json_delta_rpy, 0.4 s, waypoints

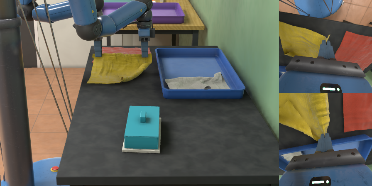R 461 -71 72, 4 -1 -100, 47 88 1, 3. L 282 28 71, 3 -3 -100, 48 88 -1, 3. Base. Camera -452 -1767 673, 43 82 -38, 89 -46 1

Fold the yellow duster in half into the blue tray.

{"right": {"position": {"x": 13.4, "y": -20.1, "z": 89.8}, "rotation": {"roll": -1.2, "pitch": -7.3, "yaw": 0.1}, "grip": 0.05}, "left": {"position": {"x": 13.1, "y": -21.1, "z": 89.8}, "rotation": {"roll": -5.4, "pitch": -5.7, "yaw": 0.9}, "grip": 0.05}, "base": {"forward": 0.0, "left": 0.1, "turn_left": 0.0}}
